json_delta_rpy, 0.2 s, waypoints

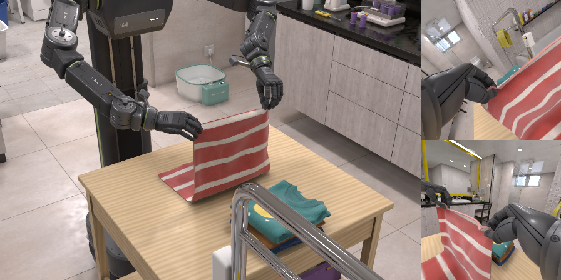R 683 -124 1070, 5 75 -66, 83 34 45, 0, tips 13 36 103, 18 47 106, 4 49 105, -10 43 103, -24 45 92. L 681 120 1071, 30 -23 -92, -94 10 -33, 0, tips 15 -37 103, 18 -48 105, 4 -47 105, -11 -42 102, -23 -45 92. Base. Camera 1777 -793 1776, -72 47 -50, 55 83 -1

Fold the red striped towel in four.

{"right": {"position": {"x": 0.2, "y": -0.5, "z": -5.4}, "thumb": {"thumb_x": 2.5, "thumb_y": 16.0, "thumb_z": -7.4}, "index": {"index_x": -1.7, "index_y": -11.6, "index_z": -4.4}, "middle": {"middle_x": 0.1, "middle_y": -3.9, "middle_z": -1.3}, "ring": {"ring_x": 0.0, "ring_y": -0.1, "ring_z": 0.0}, "little": {"little_x": 0.2, "little_y": 0.6, "little_z": 0.0}}, "left": {"position": {"x": 0.1, "y": 0.3, "z": -5.5}, "rotation": {"roll": 0.1, "pitch": 0.0, "yaw": 0.0}, "thumb": {"thumb_x": 0.0, "thumb_y": -14.9, "thumb_z": -7.0}, "index": {"index_x": -1.4, "index_y": 10.3, "index_z": -4.2}, "middle": {"middle_x": 0.0, "middle_y": 4.1, "middle_z": -2.2}, "ring": {"ring_x": 0.0, "ring_y": 0.1, "ring_z": 0.0}}, "base": {"forward": 0.1, "left": 0.0, "turn_left": 0.0}}
